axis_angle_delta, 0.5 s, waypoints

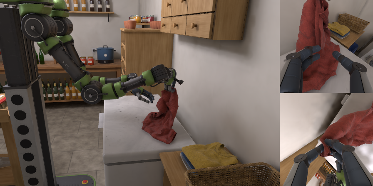R 747 -141 1126, 34 54 -77, -62 -49 -61, 0, tips 0 -8 145, 12 4 147, -12 4 146. L 630 -65 1026, 60 -68 -41, -72 -69 9, 29, tips 0 24 146, 12 -22 146, -12 -23 146. Base. Camera 392 -1234 1484, 14 94 -32, 99 -14 1

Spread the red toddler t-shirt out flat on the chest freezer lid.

right position: 0.0 0.0 0.0; thumb: 0.0 2.8 -1.8; index: 0.0 -2.4 -1.4; middle: 0.0 -2.2 -1.2
left position: 2.1 0.8 0.3; rotation: -0.23 -0.10 -0.97 10.2; gripper: 3.0; thumb: 0.0 0.0 0.0; index: 0.0 0.0 0.0; middle: 0.0 0.0 0.0
base: 0.0 0.0 0.0
